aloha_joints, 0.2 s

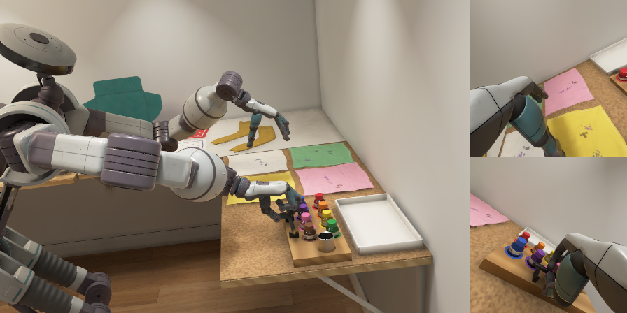R joints -50 124 54 114 13 -67 107, 799 -328 54, 39 -17 -91, 87 -25 42, 0, tips 24 44 132, 28 70 135, 9 56 79. L joints 90 20 -43 96 29 -98 42, 854 47 187, 0 0 -100, -100 0 0, 119, tips 22 14 152, 30 -130 154, 6 -130 154. Torso joints 376. Base. Camera 414 -1594 759, 17 92 -34, 97 -23 -13
[1.569, 0.350, -0.744, 1.671, 0.509, -1.712, 0.740, 1.00, 0.022, 0.014, 0.152, 0.030, -0.130, 0.154, 0.006, -0.130, 0.154, -0.871, 2.162, 0.942, 1.995, 0.221, -1.172, 1.875, 0.00, 0.024, 0.044, 0.132, 0.028, 0.070, 0.135, 0.009, 0.056, 0.079, 0.376, 0.000, 0.000, 0.000]

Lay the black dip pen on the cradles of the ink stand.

[1.569, 0.350, -0.744, 1.671, 0.509, -1.712, 0.740, 1.00, 0.022, 0.014, 0.152, 0.030, -0.130, 0.154, 0.006, -0.130, 0.154, -0.873, 2.162, 0.941, 1.994, 0.219, -1.170, 1.876, 0.00, 0.025, 0.048, 0.131, 0.028, 0.066, 0.133, 0.009, 0.056, 0.079, 0.376, 0.000, 0.000, 0.000]
